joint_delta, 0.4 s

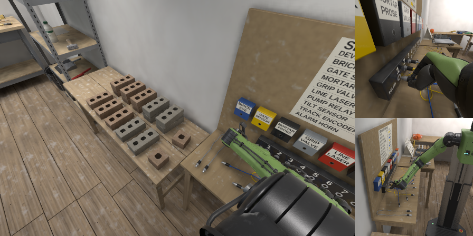R joints -5 44 76 -110 168, 228 -618 937, -5 -60 -80, -97 -15 17, 4, tips 17 33 125, 16 58 126, 7 45 63, -10 43 56. Torso joints 867. Base. Head -34 46. Camera 116 -46 1624, 58 -39 -72, -56 -83 0

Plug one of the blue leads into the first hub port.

R513505474517490496t501517494i503483493m500500500r500500500 B500500500
